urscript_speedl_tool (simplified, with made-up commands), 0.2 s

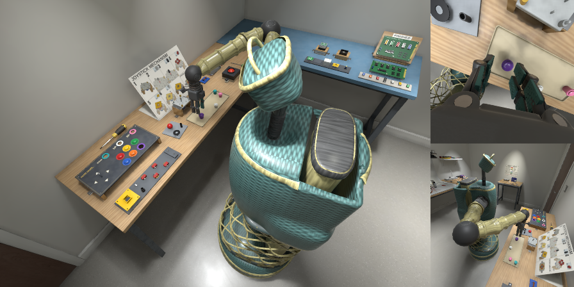R -147 883 958, -1 100 -2, 42 2 91, 43. Base. Camera 980, -4 79 61, 100 5 0

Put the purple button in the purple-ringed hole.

speedl(in_tool([-0.025, 0.057, 0.052, 0.00, 0.00, 0.03]), a=5)
rq_move(157)
set_base([0.000, 0.000, 0.00])
